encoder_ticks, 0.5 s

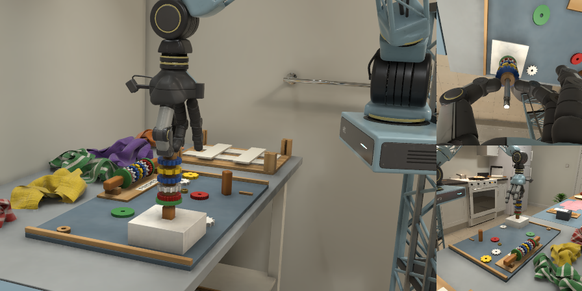R joints -68 41 -60 113 44 54 88, 606 232 989, 0 0 -100, -22 -98 0, 23, tips 0 -27 158, 30 101 173, 0 20 160, -30 100 174. Torso joints 508. Camera 495 1294 1243, 1 -98 -22, -100 -2 4
1269,2511,1360,3331,2552,2659,3046,23,0,-27,158,30,101,173,0,20,160,-30,100,174,508

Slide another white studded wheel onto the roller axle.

1108,2428,1290,3451,2516,2616,3100,59,0,-44,169,30,124,158,0,40,169,-30,124,157,509
